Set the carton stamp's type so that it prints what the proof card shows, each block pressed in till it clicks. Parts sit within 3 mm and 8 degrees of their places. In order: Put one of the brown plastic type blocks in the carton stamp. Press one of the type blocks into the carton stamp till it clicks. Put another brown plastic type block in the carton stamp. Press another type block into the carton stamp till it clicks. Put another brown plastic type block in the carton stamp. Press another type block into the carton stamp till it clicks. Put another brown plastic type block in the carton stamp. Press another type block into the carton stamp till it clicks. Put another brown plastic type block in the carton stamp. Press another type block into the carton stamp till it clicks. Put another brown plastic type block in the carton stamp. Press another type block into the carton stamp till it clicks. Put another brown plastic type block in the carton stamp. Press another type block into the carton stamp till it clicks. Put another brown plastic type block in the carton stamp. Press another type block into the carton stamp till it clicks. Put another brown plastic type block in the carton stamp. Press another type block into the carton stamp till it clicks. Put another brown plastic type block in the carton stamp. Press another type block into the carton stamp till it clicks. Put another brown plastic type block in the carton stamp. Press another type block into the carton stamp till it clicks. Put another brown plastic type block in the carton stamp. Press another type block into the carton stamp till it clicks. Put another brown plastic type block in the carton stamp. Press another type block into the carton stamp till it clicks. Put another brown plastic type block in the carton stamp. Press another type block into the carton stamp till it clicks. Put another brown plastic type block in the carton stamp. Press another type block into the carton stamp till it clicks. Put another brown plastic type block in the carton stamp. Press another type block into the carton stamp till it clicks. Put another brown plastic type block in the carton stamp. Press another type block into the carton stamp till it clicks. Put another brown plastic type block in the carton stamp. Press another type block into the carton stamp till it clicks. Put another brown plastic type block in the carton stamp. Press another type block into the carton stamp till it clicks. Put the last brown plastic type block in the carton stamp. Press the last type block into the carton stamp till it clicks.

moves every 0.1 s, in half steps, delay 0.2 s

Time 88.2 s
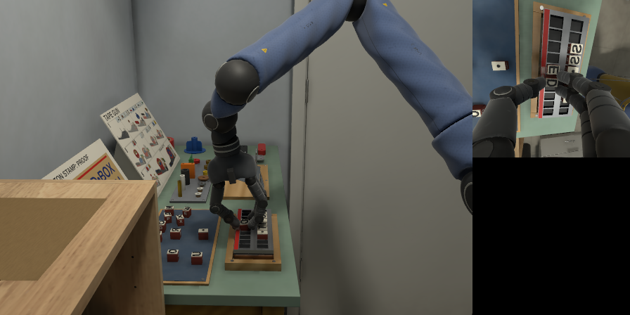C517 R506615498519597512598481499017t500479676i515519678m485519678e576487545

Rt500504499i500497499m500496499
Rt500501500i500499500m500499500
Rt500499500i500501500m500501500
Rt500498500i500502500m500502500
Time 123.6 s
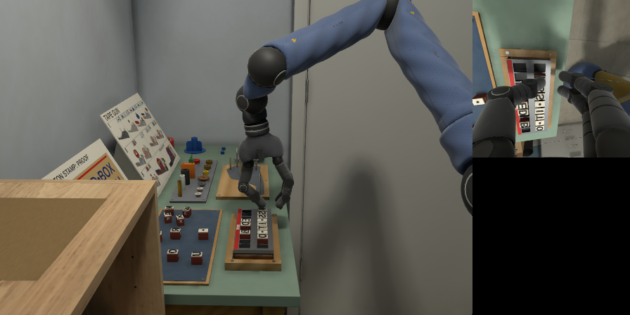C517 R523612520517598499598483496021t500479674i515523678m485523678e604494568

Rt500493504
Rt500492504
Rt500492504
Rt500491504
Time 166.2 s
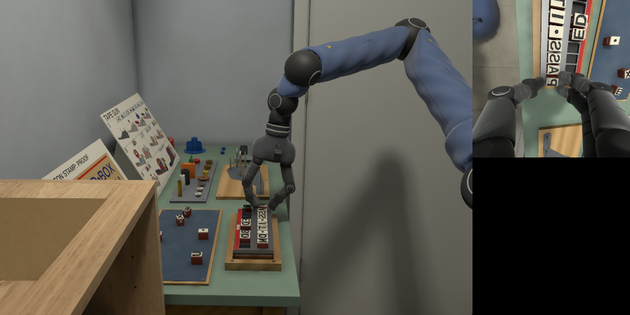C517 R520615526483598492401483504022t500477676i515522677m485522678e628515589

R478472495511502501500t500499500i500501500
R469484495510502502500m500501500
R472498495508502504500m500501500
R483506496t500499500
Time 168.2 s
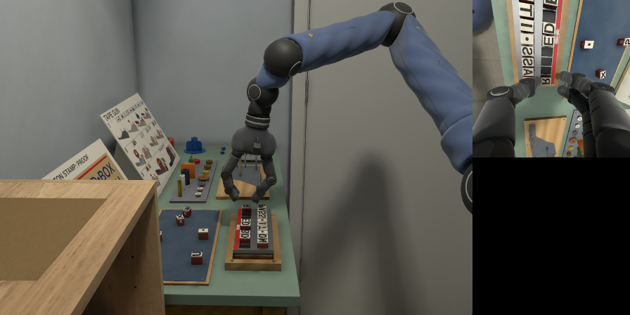C517 R504608521484599501401484501029t500472678i515524678m485523678e606505578

R425494467499496498500
R421494465499496498500
R418496465499496498500
R418496465500496497500
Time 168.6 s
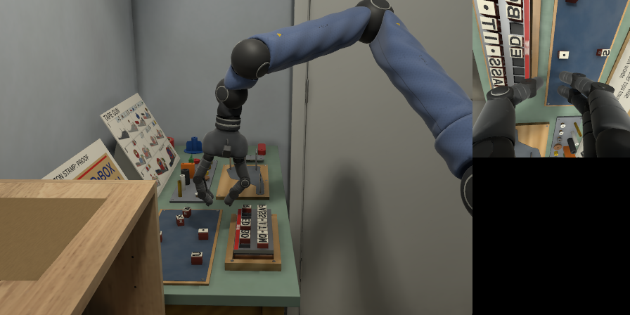C517 R487608514488599500401488498027t500474677i515524678m485523678e590500567

R418496465500494497500e422496445
R419500464499494498500e422506448
R422508467499496498500
R434522472499496498500
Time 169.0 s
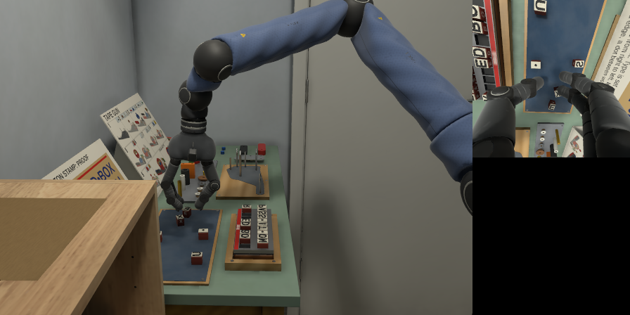C517 R471608508491600500401491495027t500474677i515524678m485523678e576497556

R451530479500496500500
R474528488500496500500
R493520495500498500500
R502510499
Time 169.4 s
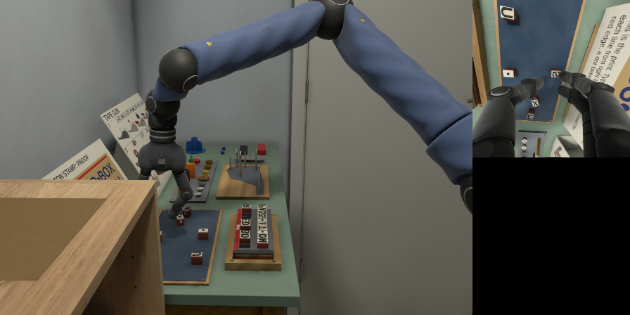C517 R455614501494600500401494491027t500474677i515524678m485523678e561499544

R503504500
R502500499500500500500
hold
hold
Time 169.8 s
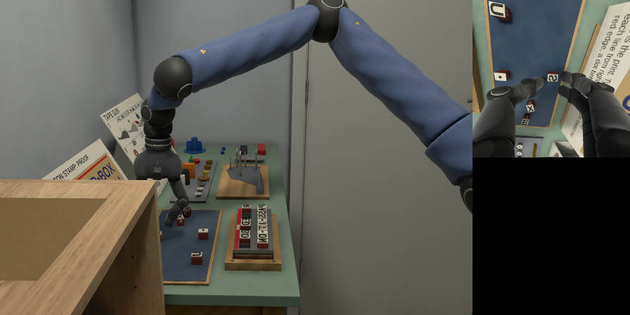C517 R455617501494600500401494490027t500474677i515524678m485523678e560500544

hold
hold
hold
R500512500
R498526501
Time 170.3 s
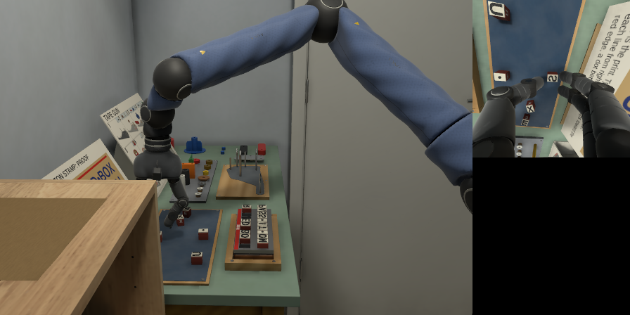C517 R455617501495600500401495490027t500474677i515524678m485523678e560500544

R500530503
R501520502
R503508500
R503502497
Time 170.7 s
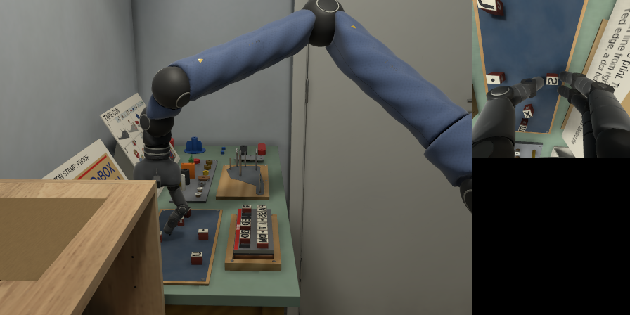C517 R454623502495600500401495491027t500474677i515524678m485523678e558503545

hold
hold
Rt500504500i500497500m500496500
Rt500505500i500496500m500495500
Rt500505500
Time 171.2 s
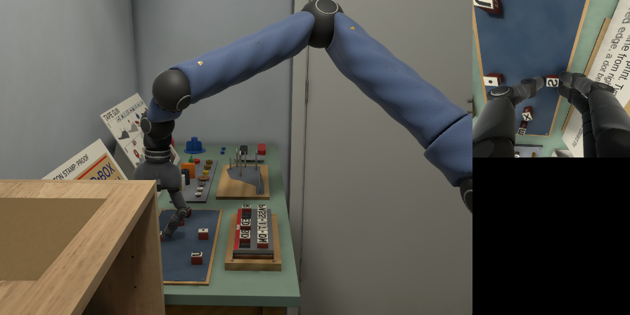C517 R454623501495600500401495491027t500474677i515524678m485523678e558503545

Rt500504500i500496500m500496500
Rt500501500i500501500m500499500
Rt500504498i500498499m500497499
Rt500507497i500496498m500495498
hold
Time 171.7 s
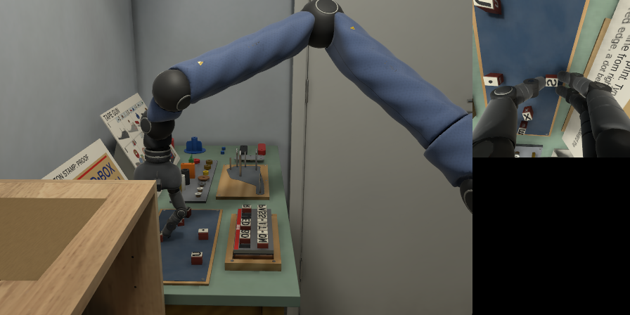C517 R454623501495600500401495491019t500478677i515521678m485520678e558503545

Rt500504498i500496499m500496498
Rt500504499
hold
Rm500496499
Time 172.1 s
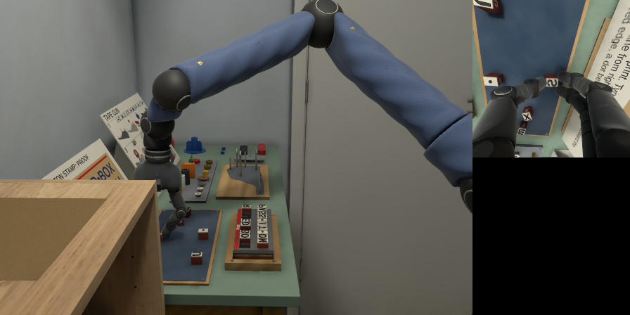C517 R454623501495600500401495491018t500480676i515520677m485519678e558503545

hold
R502494499t500506498
R502484499
R504470499500496500500i500496499m500495499
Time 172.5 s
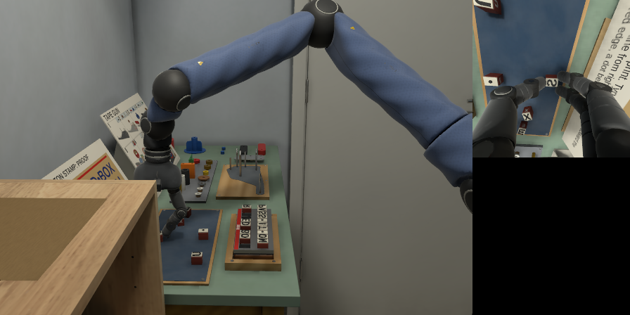C517 R454623501495600500401495491018t500479676i515520677m485519678e558503545

R506456500501482502500
R508448501501464502500t500506498i500495499
R520448502501442502500m500494498
R531454502501428504500t500507498
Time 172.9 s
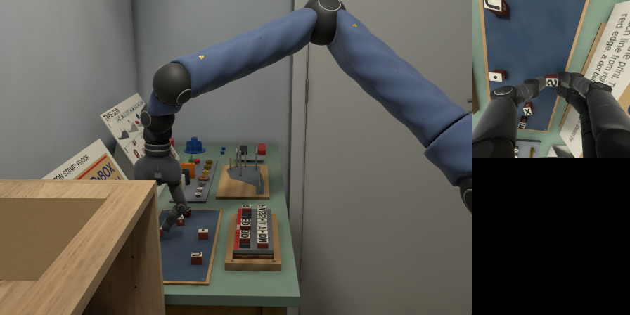C517 R455617502494600499402494481017t500480676i515520678m485519678e561499544

R545464506501422504500i500494498
R552474508501420504500m500494498e550474515
R553484507500420503500
R556490507500422503500
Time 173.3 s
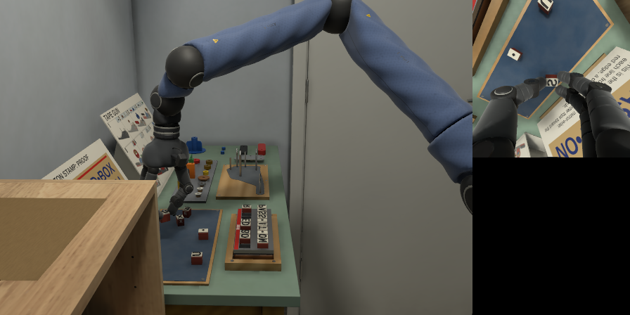C517 R462609503492600496425492434017t500480676i515520678m485519678e572492547

R557494509500420503500e538510541
R555494509498420501500e533518545
R555498509498420501500
R556498507498420501500
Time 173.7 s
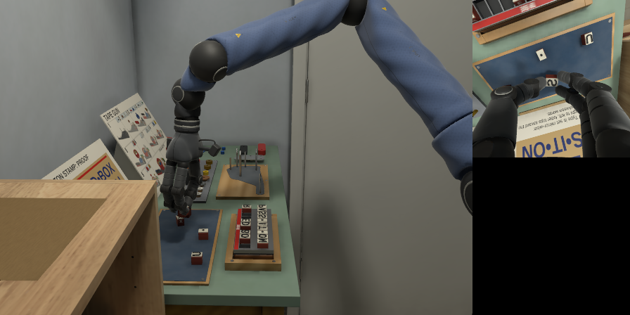C517 R473607504493599491475490404017t500480676i515520678m485519678e582492554

R556496507498422501500
R556496507497422500500
R555496509497420500500e520506517
R553496507497420500500
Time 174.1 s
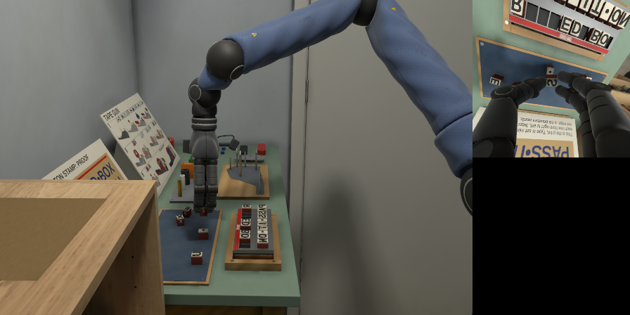C517 R485607506498599487533488406017t500480676i515520678m485519678e590489556

R553498510496420498500e512498505
R555496506496420498500e510498505
R555500506496420498500e504502505
R552502506497424497500e498504504
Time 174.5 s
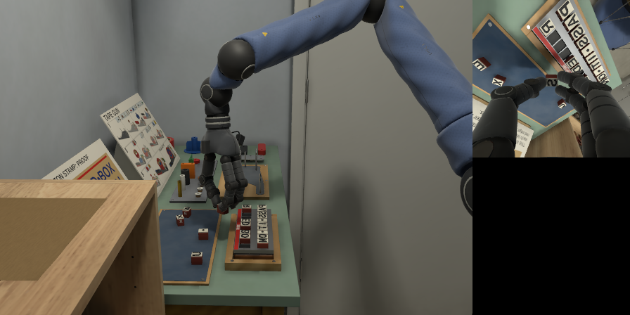C517 R496607508507599485580486441017t500480676i515520678m485519678e595489559

R539504503500438497500e492498494
R525506502500454497500e486504496
R513504500500472497500e483514504
R506502500499486498500e483518511
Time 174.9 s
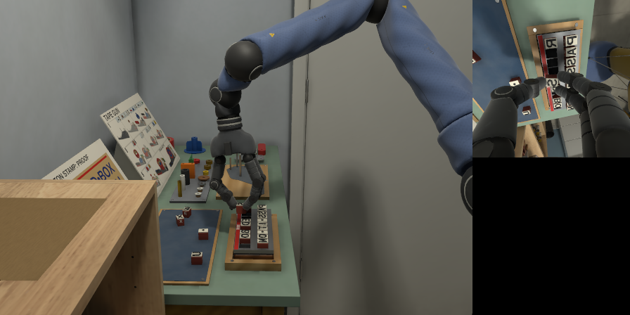C517 R506608510514598489598484487017t500480676i515520678m485519678e595489559

R503500500500494500500
hold
R503498497
hold
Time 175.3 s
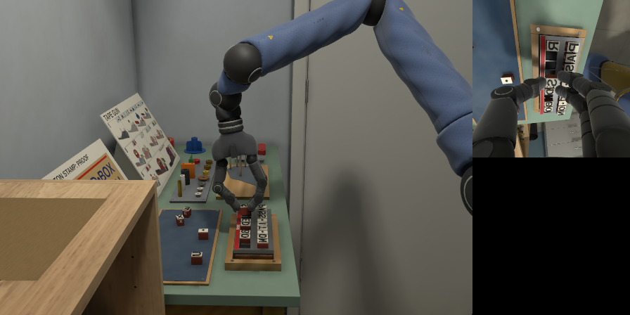C517 R507609510516598490599484498017t500480676i515520678m485519678e594490560

R502498499
hold
hold
R502502499500500497500
R502508499500502494500
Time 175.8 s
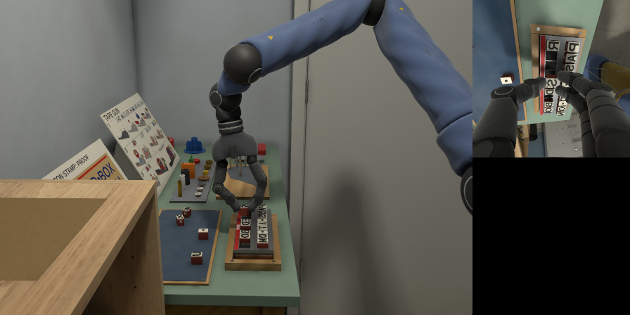C517 R507609510516598490599484498017t500480676i515520678m485519678e594490560

R502514499
R504516499
R504514499
R502510499500500500500
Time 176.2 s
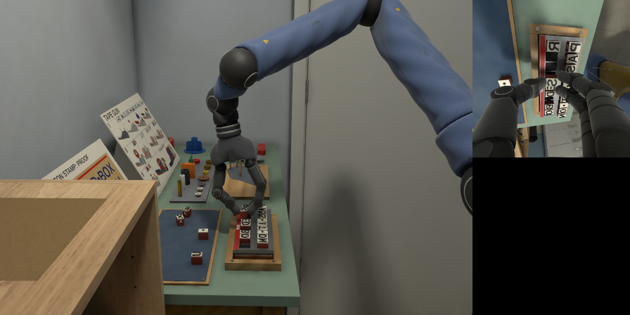C517 R507613510519598490598481497017t500480676i515520678m485519678e591491559

R498504501
R498500504
R500498503
R502500499
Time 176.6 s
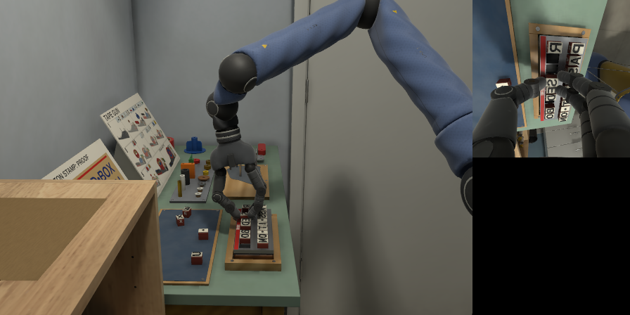C517 R506615510519598490598480497017t500480676i515520678m485519678e590492560

hold
hold
hold
Rt500503499i500497499m500497499
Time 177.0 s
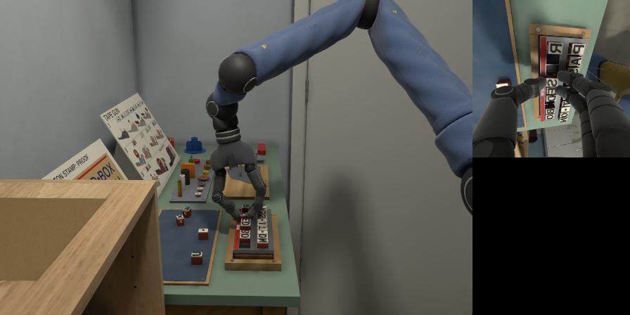C517 R506615510519598490598480497017t500480676i515520678m485519678e590492560

Rt500499500i500499500m500499500
Rt500498500i500501500m500501500
Rt500497500i500503500m500503500
Ri500504500m500504500
Rt500498500i500503500
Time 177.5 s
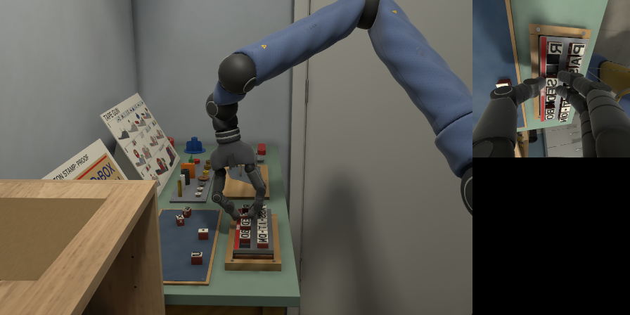C517 R506615510519598490598480497020t500478677i515521678m485519678e590492560

Ri500500499
Ri500499500m500502500
R504490499t500499500m500501500
R504478499506498500500
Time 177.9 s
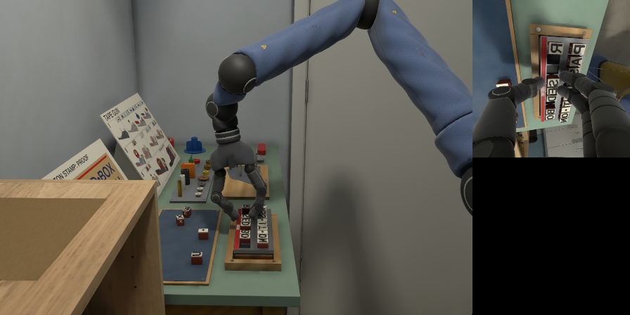C517 R506615510519598490598481497025t500476677i515523678m485523678e590493560

R513472497508498501500
R528474492511498501500
R536484493511498501500
R533496496508498501500
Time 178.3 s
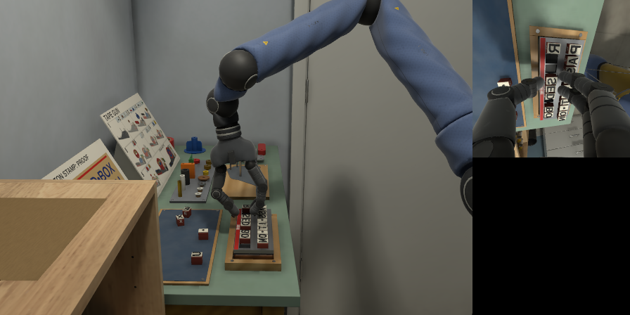C517 R508611510519598494598481497026t500475677i515523678m485524678e592488556

R523506496504498499500
R509512498i500501500
R499512498
R499512498
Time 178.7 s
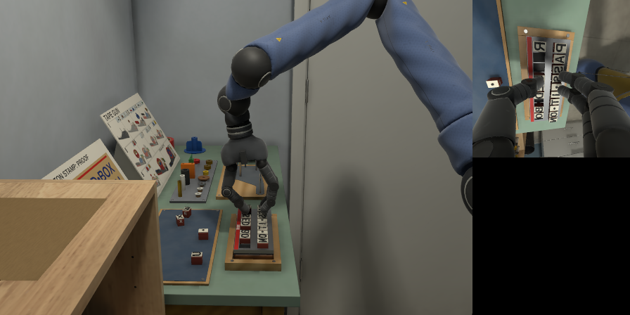C517 R513611509518598499598482497025t500476677i515523678m485524678e594486555

R502512499t500497501
Rt500495502
Rt500494503
Rt500493503
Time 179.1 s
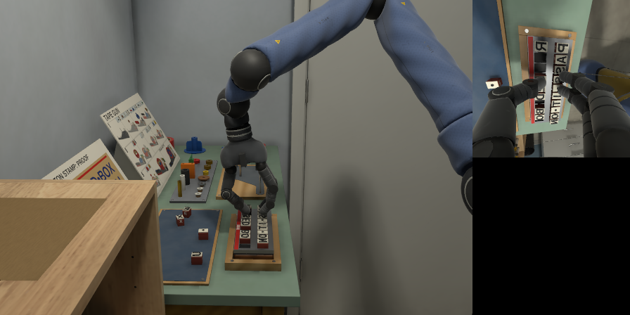C517 R512612509518598500598482497022t500479675i515524678m485524678e593487556

Rt500492503
R504500499499492498500t500491503
R504486499500476500500t500491504e492510506
R486476502500456500500t500491503e483508499
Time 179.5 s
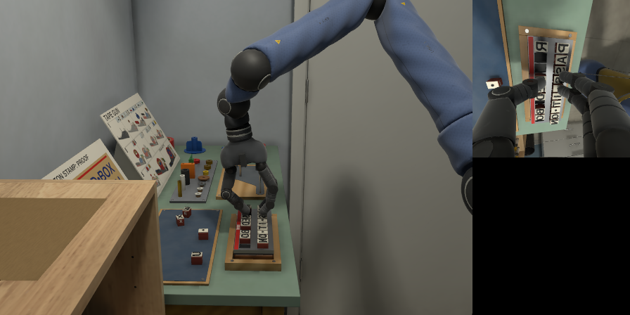C517 R513612509518598500598482499023t500478675i515524678m485524678e593487555

R457472511500440503500t500498501
R433478517500430503500t500503499
R426486521500428506500t500505498e455500475
R423496524498428504500e455516491
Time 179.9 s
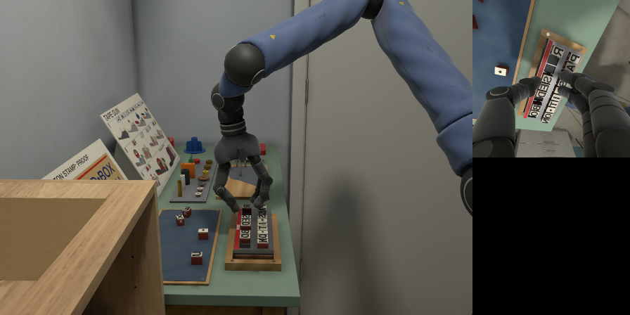C517 R504608512515599506591484539030t500471678i515524678m485524678e589484550

R421500528497428505500e459512485
R420496523497428505500e461520494
R422494522497428505500e463520497
R423502524497430505500e460528502
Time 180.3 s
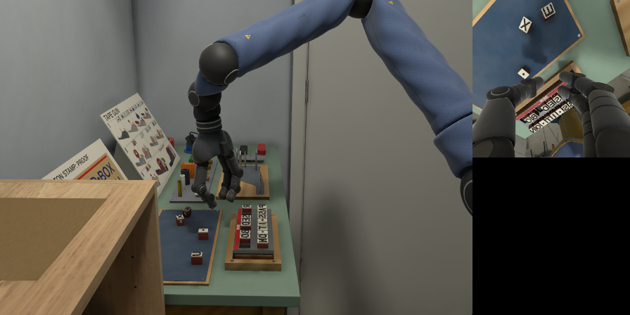C517 R487607517508599509559488580027t500475676i515524678m485524678e580487547

R422506522497430505500e458534507
R430516523495428504500e461530504
R447530518495428504500e470520499
R465532511495436504500e480516501
